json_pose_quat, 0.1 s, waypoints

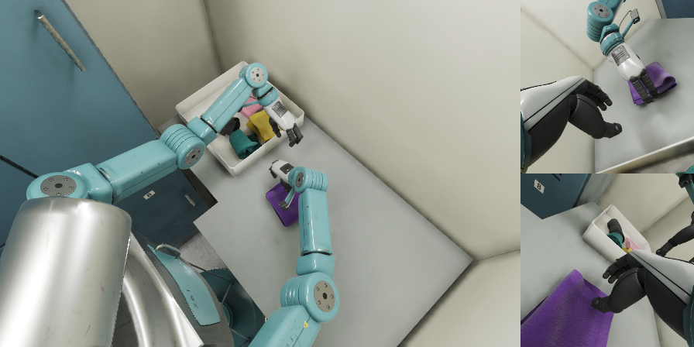R 517 113 853, 1 5 -100, 13 99 5, 45, tips 15 17 125, 21 77 126, 4 77 125. L 603 190 937, 2 -13 -99, -15 98 -13, 40, tips 15 -19 125, 21 -75 125, 4 -74 125. Base. Camera 258 -181 1744, 23 37 -90, 76 -64 -7
{"right": {"position": [0.517, 0.113, 0.853], "rotation": [0.004, 0.064, 0.998, 0.026], "gripper": 0.045, "thumb": [0.015, 0.017, 0.125], "index": [0.021, 0.077, 0.126], "middle": [0.004, 0.077, 0.125]}, "left": {"position": [0.603, 0.190, 0.937], "rotation": [0.006, -0.077, 0.995, -0.067], "gripper": 0.040, "thumb": [0.015, -0.019, 0.125], "index": [0.021, -0.075, 0.125], "middle": [0.004, -0.074, 0.125]}, "base": [0.000, 0.000, 0.000]}

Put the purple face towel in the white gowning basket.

{"right": {"position": [0.518, 0.122, 0.864], "rotation": [0.003, 0.064, 0.997, 0.037], "middle": [0.005, 0.077, 0.125]}, "left": {"rotation": [0.003, -0.082, 0.995, -0.064], "middle": [0.004, -0.075, 0.125]}, "base": [0.001, 0.000, 0.000]}
